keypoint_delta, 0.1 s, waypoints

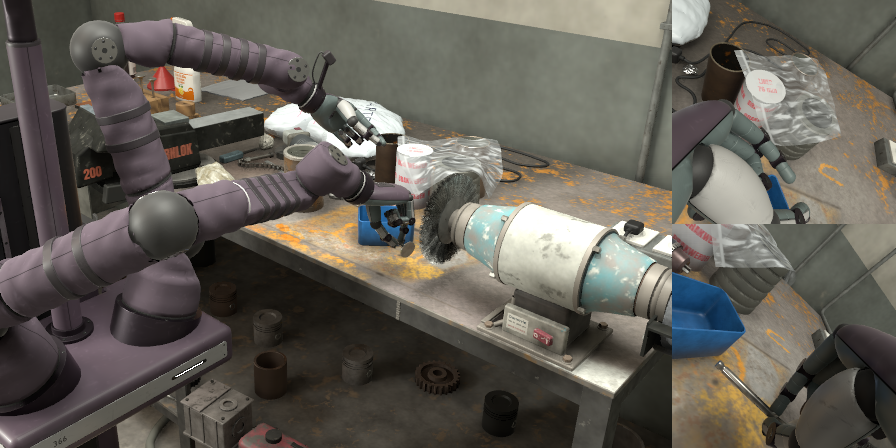R 132 692 1363, 31 95 4, 78 -28 57, 0, tips 15 33 139, 15 50 141, 7 36 69, -9 35 61, -22 34 55. L 96 542 1518, 74 50 -44, -30 -34 -89, 9, tips 15 -24 140, 16 -60 141, 7 -35 80, -9 -32 70, -22 -32 63. Camera 1677, 1 44 90, 100 -2 0

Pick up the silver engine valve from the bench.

R512471524481502528484502523t500505499i501493497m500500501r500500500l500500500 L505505499t500501500i500500500m500500500r500500500l500500500
